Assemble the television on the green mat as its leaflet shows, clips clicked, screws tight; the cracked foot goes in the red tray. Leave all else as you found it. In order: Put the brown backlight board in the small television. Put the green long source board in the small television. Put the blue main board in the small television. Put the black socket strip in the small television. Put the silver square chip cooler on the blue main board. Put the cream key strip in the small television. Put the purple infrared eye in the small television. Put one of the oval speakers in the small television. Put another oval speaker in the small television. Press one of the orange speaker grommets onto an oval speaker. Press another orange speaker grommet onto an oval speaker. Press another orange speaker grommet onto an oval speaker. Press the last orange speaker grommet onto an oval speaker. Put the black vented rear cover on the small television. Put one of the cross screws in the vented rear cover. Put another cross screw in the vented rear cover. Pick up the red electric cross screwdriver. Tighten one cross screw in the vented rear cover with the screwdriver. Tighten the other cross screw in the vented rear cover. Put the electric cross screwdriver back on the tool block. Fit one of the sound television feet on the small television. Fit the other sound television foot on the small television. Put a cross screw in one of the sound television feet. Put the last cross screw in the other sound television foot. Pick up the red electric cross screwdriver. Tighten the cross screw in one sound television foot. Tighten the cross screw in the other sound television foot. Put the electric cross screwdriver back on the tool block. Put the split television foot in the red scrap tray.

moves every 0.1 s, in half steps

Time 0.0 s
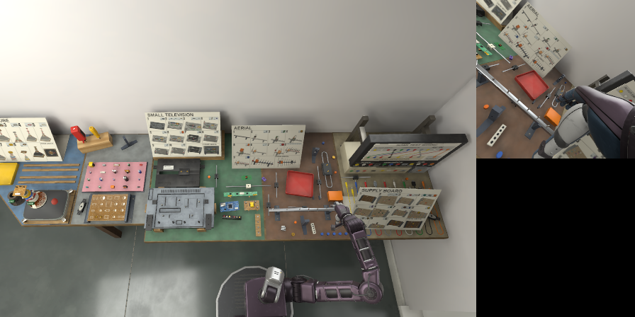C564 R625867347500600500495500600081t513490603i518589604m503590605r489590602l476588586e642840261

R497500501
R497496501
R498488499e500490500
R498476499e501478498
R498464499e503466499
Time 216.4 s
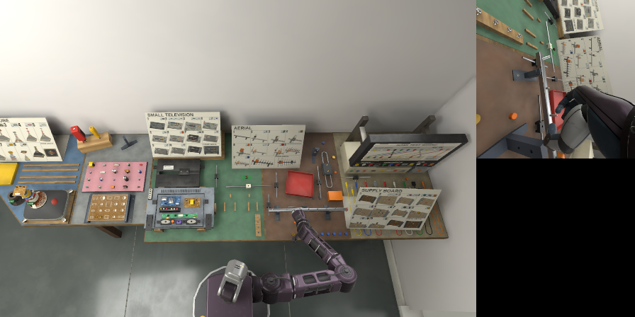C564 R589904353541588524449500586012t514522591i514557592m505537562r492534555l482533550e613834272

R497542501i500502500
R498562504
R496582503
R497594501
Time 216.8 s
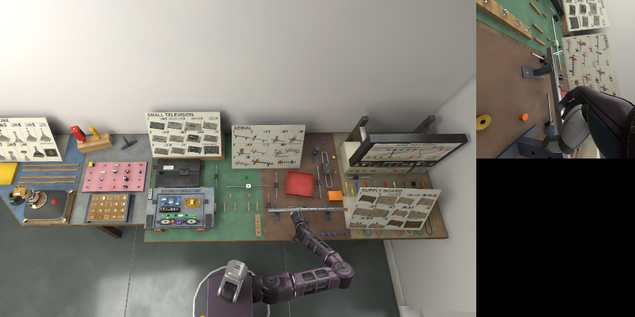C564 R589913354541588524449501586015t514520591i514559592m505537562r492534555l482533550e612838276

R496586498502500501500
R498570499
R498546499
R498530499
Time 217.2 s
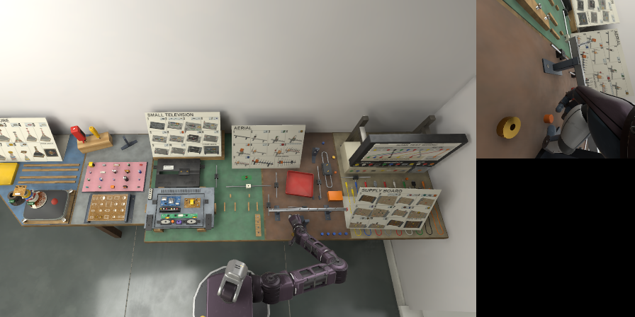C564 R589929354540588524449500586015t514520591i514559592m505537562r492534555l482533550e610846281

hold
hold
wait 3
R497500501
Rt501505500i501495500
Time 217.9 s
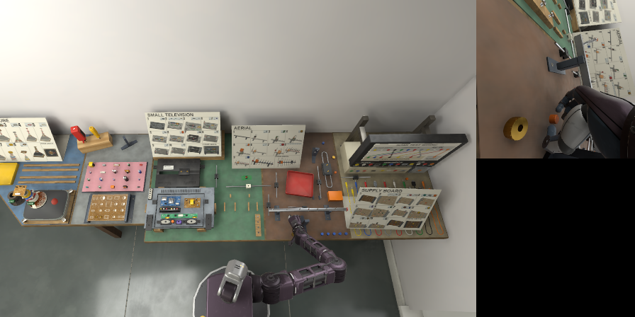C564 R589931354540588524449500586015t514520591i514558592m505537562r492534555l482533550e610847281

hold
Ri500495500
Ri500495500
Rt500501500i500495500
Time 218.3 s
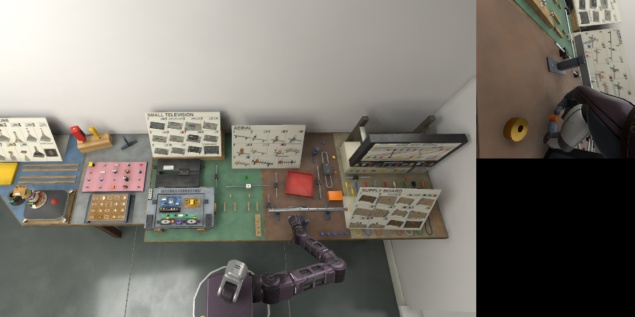C564 R589931354540588524449500586007t515525591i515553592m505537562r492534555l482533550e610847281

Rt500502500i501495500
Rt500503500i501495500
Rt500500499i500498500
Rt500501498i500498498r500500499l500500499
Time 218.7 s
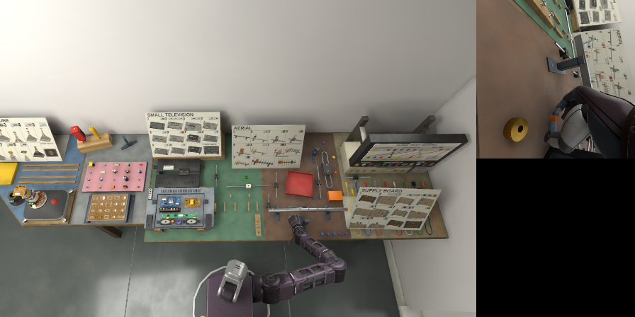C564 R589931354540588524449500586005t515525591i515549592m505537562r492534555l482533550e610847281

Rt500502498i500497498m500500497r500500498l500500498
Rt501504498i501496498r500500497
Rl500500498
R498496499t500504499m500500497r500500498l500500498
